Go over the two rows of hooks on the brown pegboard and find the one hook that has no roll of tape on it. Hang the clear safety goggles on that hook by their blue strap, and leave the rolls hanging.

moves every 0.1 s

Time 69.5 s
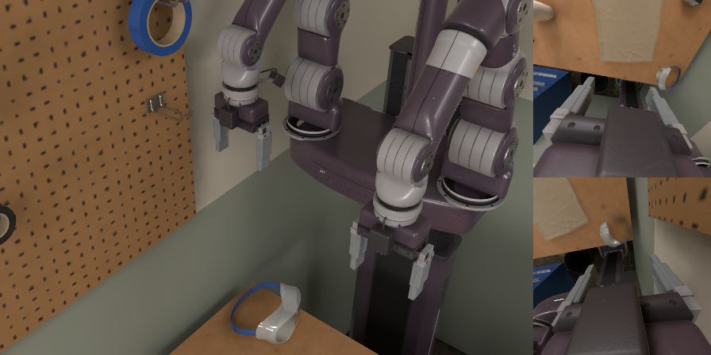C536 R494675510500600501422500563094e529577554 L552679432499600499422500563094e588582476

R501499501500500500496 L501499501
R503504497501499500500
R507513490502498500500
R512523484504498500500
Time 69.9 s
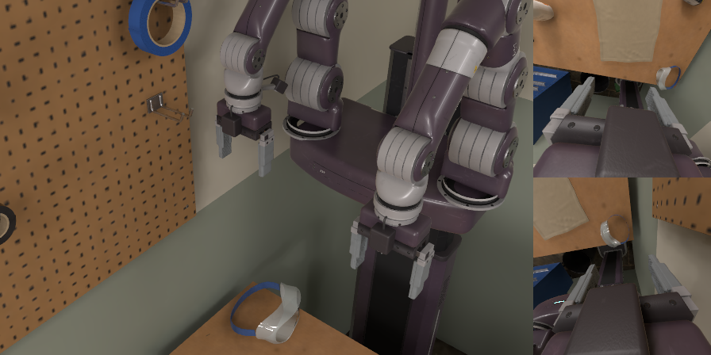C536 R496679508500600503421498562090e528577551 L553679432499600499422500563094e588582476

R516530479505497500500 L500500500
R518537477505496499500
R519543477504495499500
R519547480503495499500
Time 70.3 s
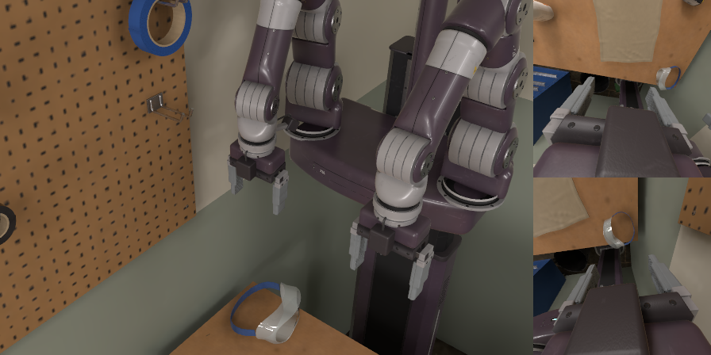C536 R502693499501599511418494557090e521582534 L552679432500600499422500563094e588582476

R517550483501495499500
R514552488499496498500
R511554492498496498500
R509555496497496498500
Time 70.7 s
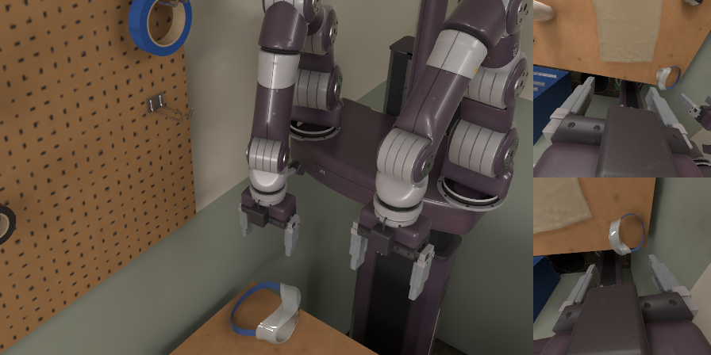C536 R507714493502599513415495552090e516594513 L553679432499600499422500563094e588582476

R507555498497495499500
R506555501496495499500
R507555503495495500500
R508554507495496501500
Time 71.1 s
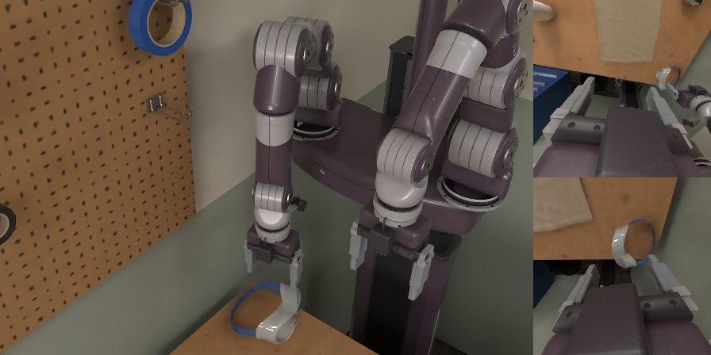C536 R510738493503600509411498546090e512611498 L553679432499600499422500563094e588582476

R511553512495496501500e499550472
R513548516495495501500e500548477
R513541517495495501500e505545481
R512533516495497501500e506538488
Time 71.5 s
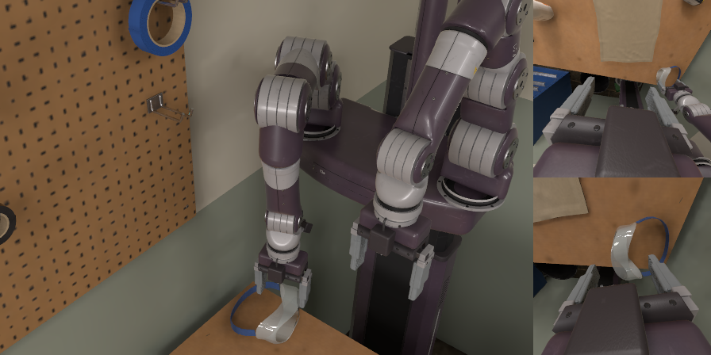C536 R516760499501600503408500540090e513631488 L553679432499600500422500563094e588582476

R510524514496498501500
R507515510
R503506505499499500500
hold
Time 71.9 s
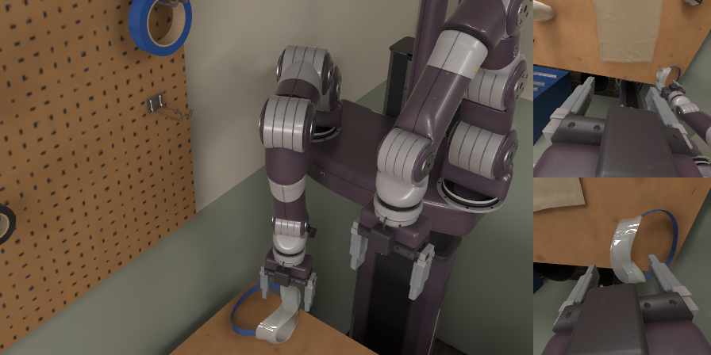C536 R518766502500600501408500538090e515640486 L553679432499600500422500563094e588582477

R500499501
hold
hold
hold
R501499502
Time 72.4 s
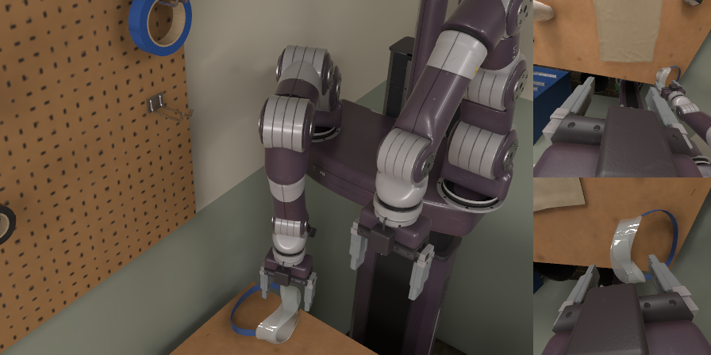C536 R518765502500600500408500538090e515640486 L553679432499600500422500563094e588582477

hold
hold
R500501501
R501509503
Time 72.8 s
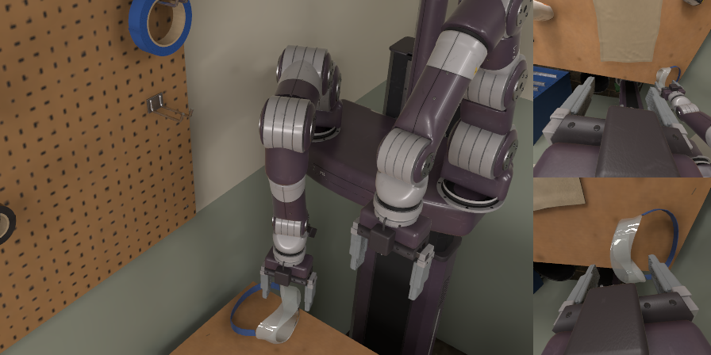C536 R519766502500600500408500538090e515640486 L553679432499600500422500563094e588582476

R502518505499499500500
R503527506
R503533505
R502530503
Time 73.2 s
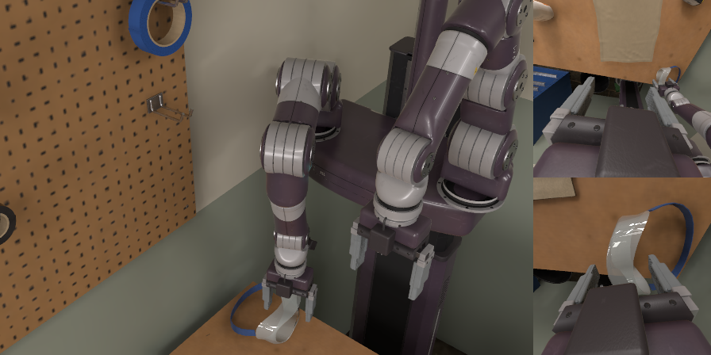C536 R520778504500600500407500537090e515652484 L553679432499600500422500563094e588582477

R501522502
R500513501
R500507501
hold
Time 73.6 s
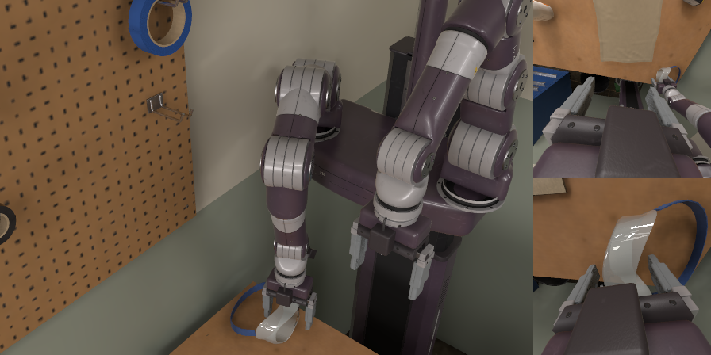C536 R520783504500600500407500537090e515659484 L553679432499600500422500563094e588582477

hold
R500499501500500501460
R500499501500500501460
R501499501500500500460
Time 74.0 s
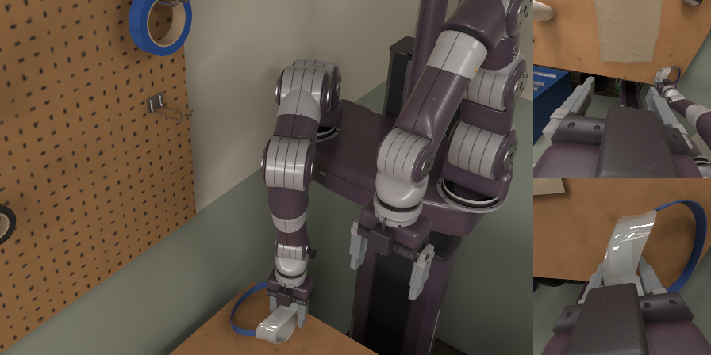C536 R520784504499600500407500537048e516659484 L553679432499600500422500563094e588582477

R501499501500500500460
R500500501500500500490
R500500501499500500490
R500499501499500500490
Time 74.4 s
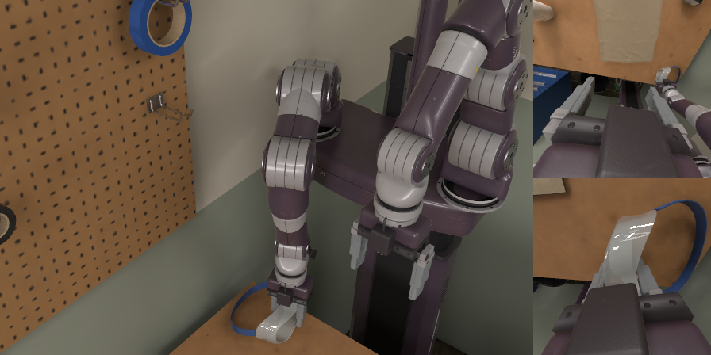C536 R520784504499600500407500537048e516659484 L553679432499600500422500563094e588582476

hold
hold
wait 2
R496491497499499503500
R491480492499498507500
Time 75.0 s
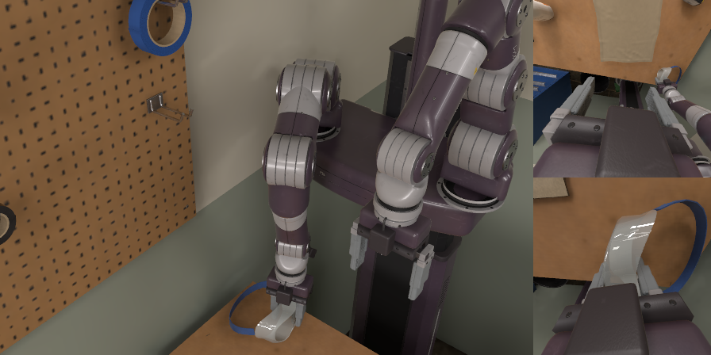C536 R518781503497600498407497536047e516658484 L553679432499600500422500563094e588582477

R486470488498498511500
R483463485497498514500
R480456482497497517500
R478452481497497519500
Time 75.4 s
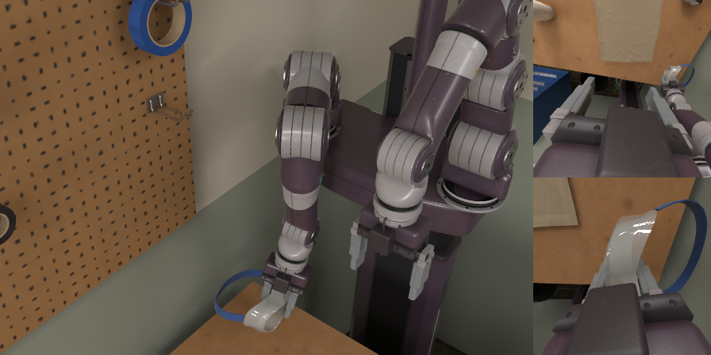C536 R512768497480598495407483534047e521643484 L553679432500600500422500563094e588582476

R479451482497497520500
R480453483498497520500
R482455483499497521500
R483457484499498521500
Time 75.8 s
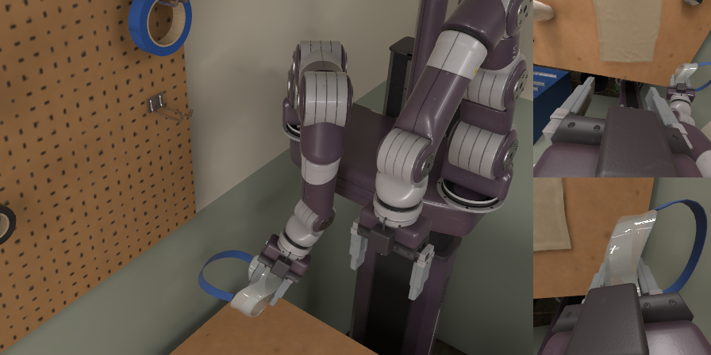C536 R502746489451587490415456529047e530628486 L553679432500600500422500563094e588582476

R485457486500498521500
R487458488501499521500
R488458490502500521500
R489457492503500521500
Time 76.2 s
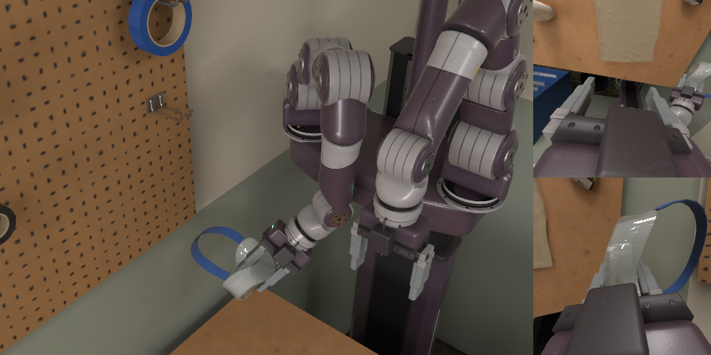C536 R496729483429570491431433526047e538619489 L553679432500600500422500563094e588582476

R490456493504501520500
R491455494504502520500
R492453496505502520500
R493451498506503520500
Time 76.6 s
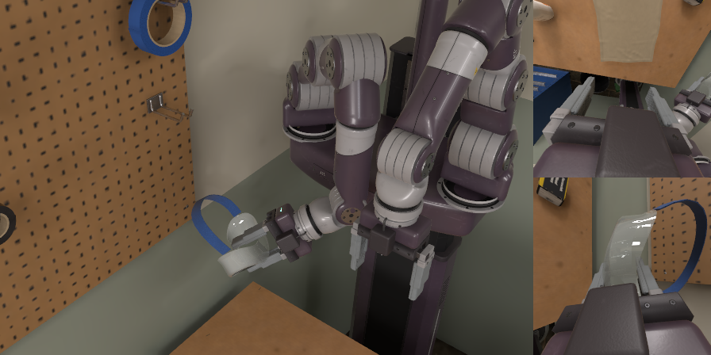C536 R493710481413549497452415522047e542614492 L553679432499600500422500563094e588582476

R494450499506504520500
R494450499507504520500
R494449499507504519500
R493449499507504519500
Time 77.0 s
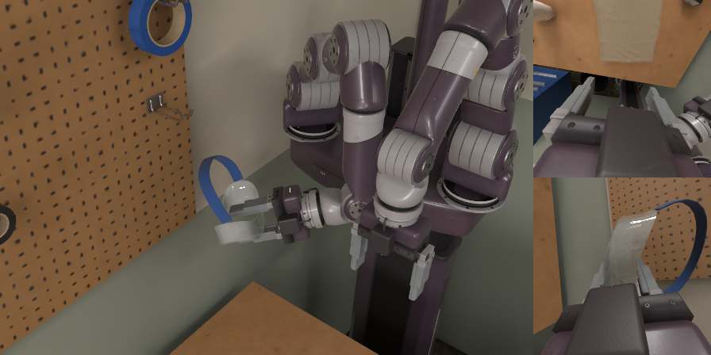C536 R490689480403524505477404514047e544609495 L553679432499600500422500563094e588582476

R491448500508505519500
R488448499508506519500
R484451499507506517500
R480457500506505514500
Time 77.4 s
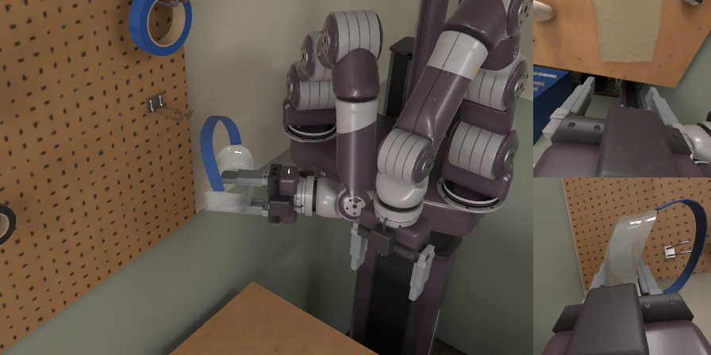C536 R485669479401500514500400503047e540606497 L553679432499600500422500563094e588582476

R480467501505504510500
R482477502504503507500
R490487502
R497495502
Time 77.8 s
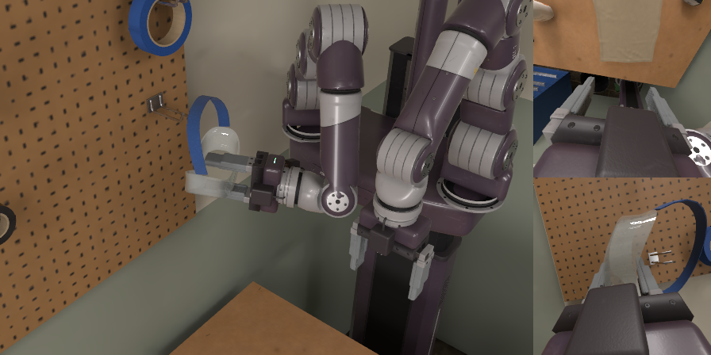C536 R479661479402492518508400498047e535603498 L552679432499600500422500563094e588582477

R500498502500500501500
hold
R499499502
R494500505499505500500
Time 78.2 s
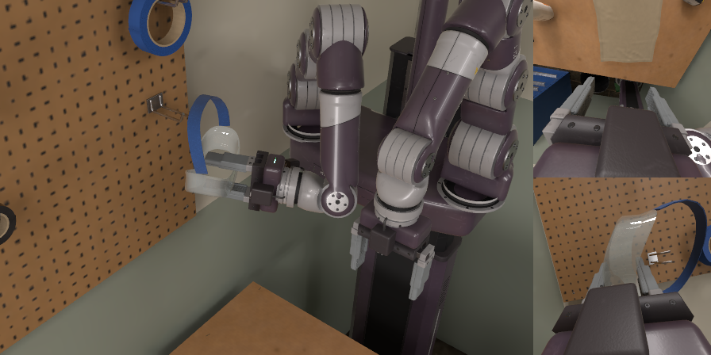C536 R479661479402491518509400498047e535604498 L553679432499600500422500563094e588582477

R488500509499510501500
R483500513499514502500
R480501516500516502500
R478502518500517502500
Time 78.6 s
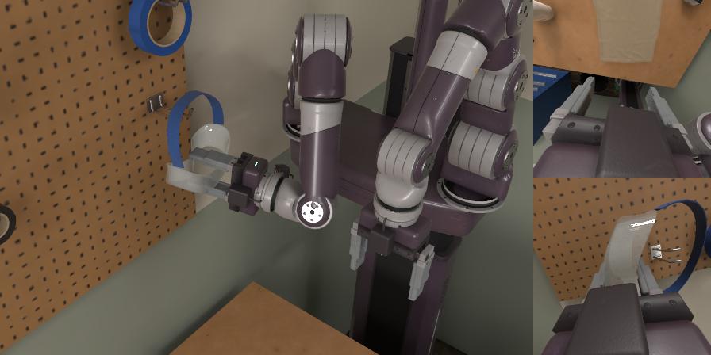C536 R472661483407489536510401497047e529607495 L553679432499600500422500563094e588582476

R477504519500518502500
R481509516500515502500
R487514512500510502500
R493515507500505501500
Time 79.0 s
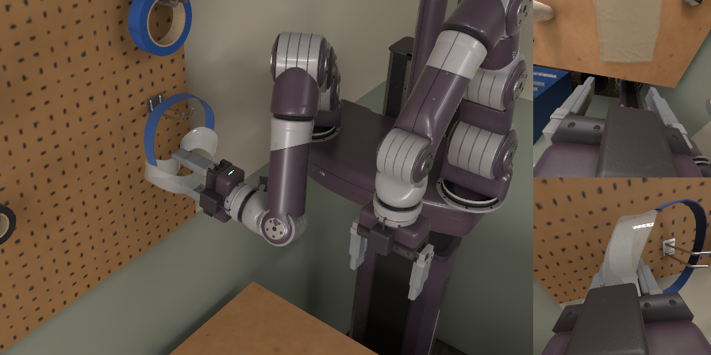C536 R464666490418486555513401494047e520613491 L552679432499600500422500563094e588582477

R498513504500502500500
R500509502
R501505501
hold
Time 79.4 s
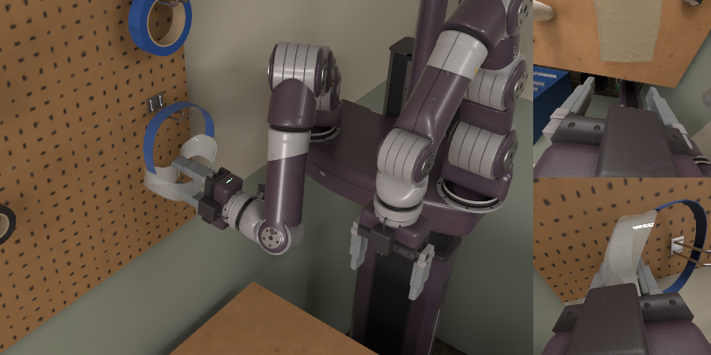C536 R464670490418487556512401494047e518617489 L553679432499600500422500563094e588582477

hold
R500500502
hold
R500499502500500500538
R500499501
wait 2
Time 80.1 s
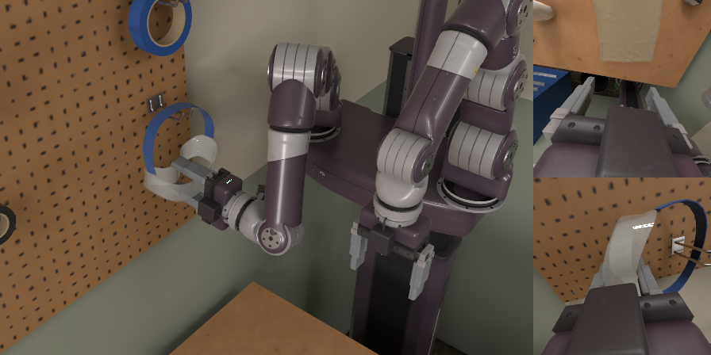C536 R464670490418487556512401494047e518617489 L553679432499600500422500563094e588582477

hold
hold
hold
hold
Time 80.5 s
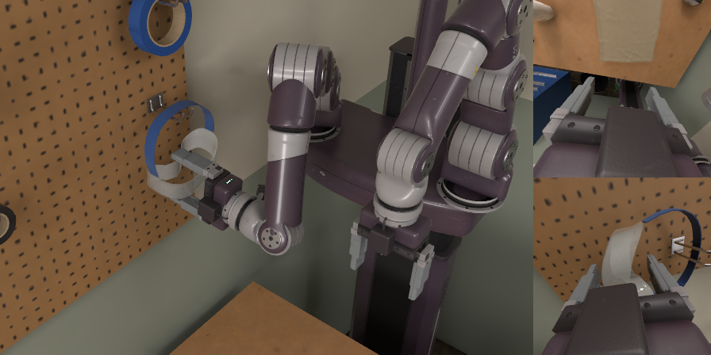C536 R464670490418487556512401494085e518617489 L553679432499600500422500563094e588582477

R502499501
R507500497500498500500
R514502492500494500500
R522503487500490500500
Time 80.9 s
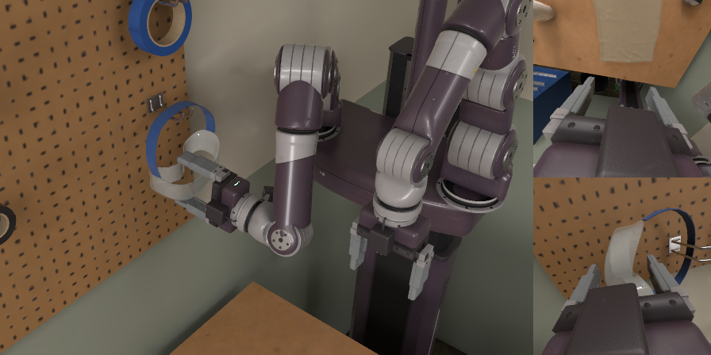C536 R466670488416487553512401495085e521617489 L552679432500600500422500563094e588582477

R529503484500488500500
R536504486500485500500
R539505490500482500500
R537503499500482500500
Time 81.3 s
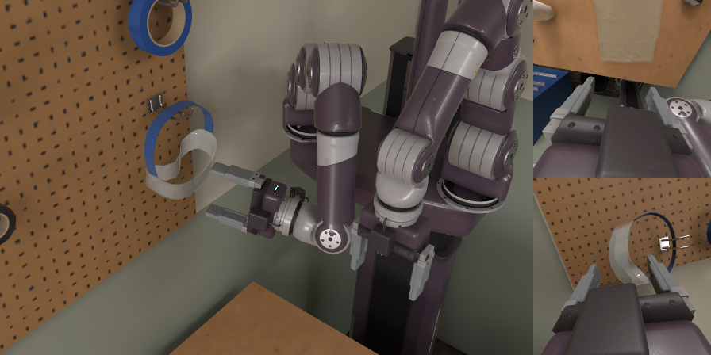C536 R480672481407486533513401497085e534616489 L553679432500600500422500563094e588582477

R532502507500485500500
R525501511499489500500e526495506
R518501512499492500500e520496504
R509500508500496500500e511498503
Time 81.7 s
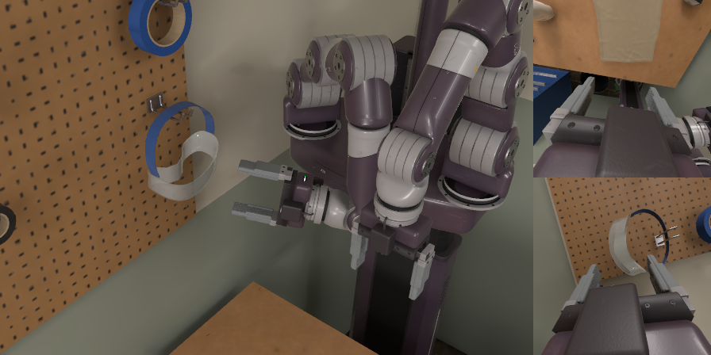C536 R492673485402486515514401500085e546614491 L553679432500600500422500563094e588581476

Re503500502
hold
hold
hold
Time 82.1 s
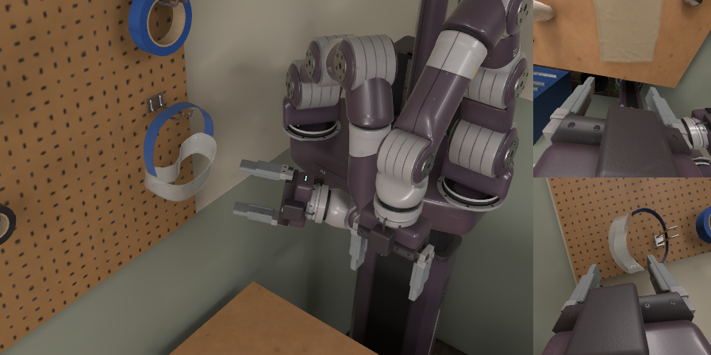C536 R492673485402486515514401500085e546614491 L553679432499600500422500563094e588582476

hold
hold
R500499503
hold
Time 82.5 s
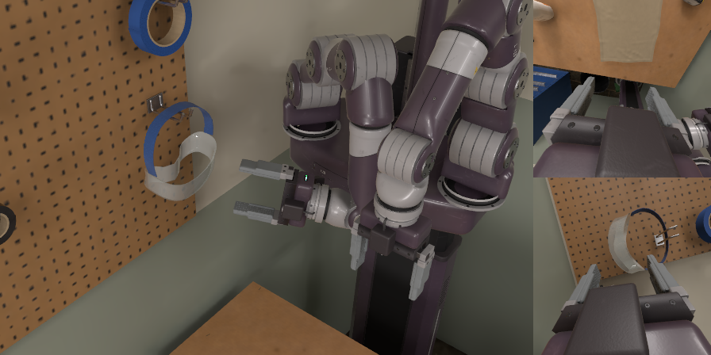C536 R492673485402486515514401500085e546614492 L553679432499600500422500563094e588582476

R500500502
hold
hold
hold
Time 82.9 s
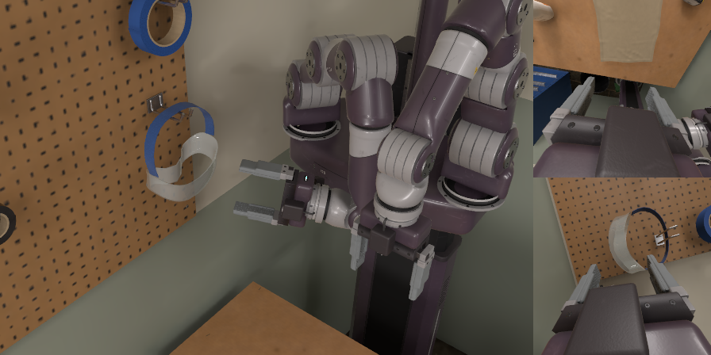C536 R492673485402486515514401500085e547614491 L553679432499600500422500563094e588582476

hold
hold
hold
hold
